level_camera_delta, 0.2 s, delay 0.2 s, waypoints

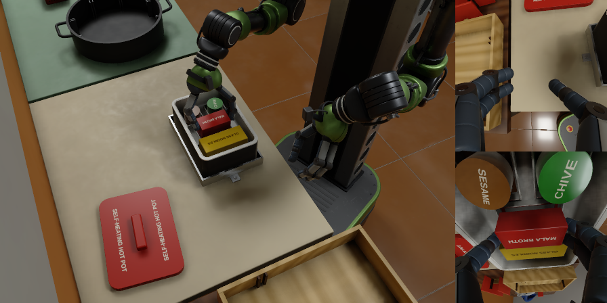R -36 855 777, 17 92 -35, 91 -1 42, 78, tips 0 -47 146, 12 48 147, -12 48 147. L 164 775 570, -50 77 -40, -30 27 91, 47, tips 0 32 145, 12 -31 146, -12 -31 147. Base. Camera 947, 0 79 62, 100 0 0

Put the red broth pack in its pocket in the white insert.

R500512500500500500486t500511500i500491500m500490500 L500500501500500500499t500500500m500500500 B500501500
